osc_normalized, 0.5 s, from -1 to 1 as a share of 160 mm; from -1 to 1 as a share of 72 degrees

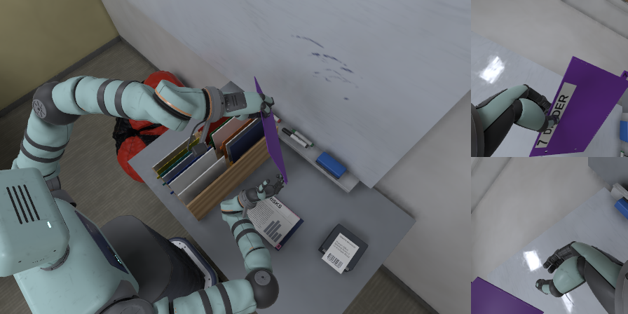R 556 -192 1102, 25 -3 97, 86 -44 -24, 22, tips 13 22 104, 17 56 105, 4 57 105. L 565 -136 1371, 51 -3 -86, -71 56 -44, 0, tips 13 -34 104, 18 -44 105, 4 -44 104. Base. Camera 308 -381 1872, 26 37 -89, 73 -68 -8

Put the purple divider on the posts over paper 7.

[0.238, 0.029, 0.551, -0.212, -0.326, -0.100, 0.43, 0.000, 0.000, 0.000, 0.000, 0.000, 0.000, 0.000, 0.000, 0.000, 0.000, 0.000, 0.000, 0.000, 0.000, 0.000, 1.00, 0.000, 0.000, 0.000, 0.000, 0.000, 0.000, 0.000, 0.000, 0.000, 0.000, 0.000, 0.000]
